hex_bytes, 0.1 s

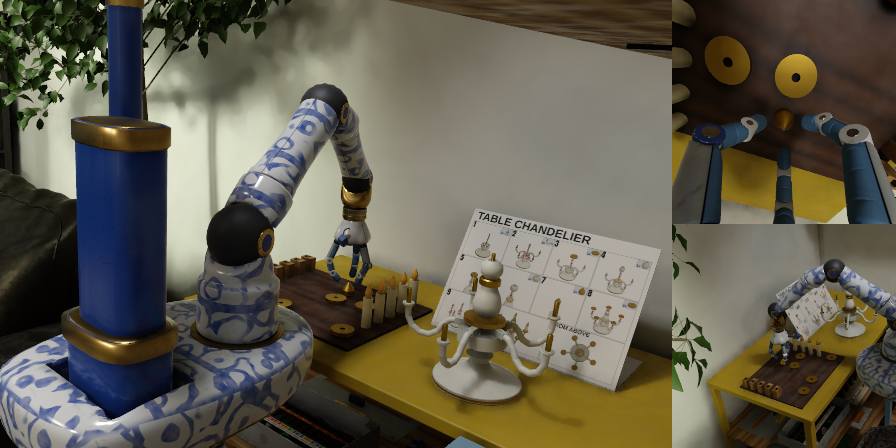R 72 519 1525, 0 100 0, -68 0 73, 45, tips 0 -31 146, 27 15 147, -26 15 146. Base. Camera 582, 2 25 97, 100 -7 0

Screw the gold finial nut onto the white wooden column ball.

800801883800800800AD7800800800800800800800800800800800800
